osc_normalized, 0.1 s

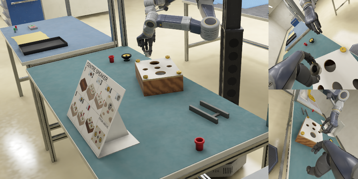R 384 37 1003, 0 0 -100, 7 100 0, 50, tips 14 14 124, 23 79 125, 6 80 125, -10 40 66, -22 39 59. L 417 282 1004, 1 0 -100, -43 90 0, 41, tips 17 -18 124, 24 -74 125, 6 -74 125, -11 -43 56, -22 -42 51. Base. Camera 356 2092 1630, 8 -90 -43, -100 -5 -8

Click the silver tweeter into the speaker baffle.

[0.000, 0.000, 0.000, 0.000, 0.000, 0.000, -0.05, 0.000, 0.000, 0.000, 0.000, 0.000, 0.000, 0.000, 0.000, 0.000, 0.000, 0.000, 0.000, 0.000, 0.000, 0.000, -0.074, 0.077, -0.049, 0.005, -0.001, -0.011, 0.47, 0.000, 0.000, 0.000, 0.000, 0.000, 0.000, 0.000, 0.000, 0.000, 0.000, 0.000, 0.000, 0.000, 0.000, 0.000, 0.000, 0.000, 0.000]
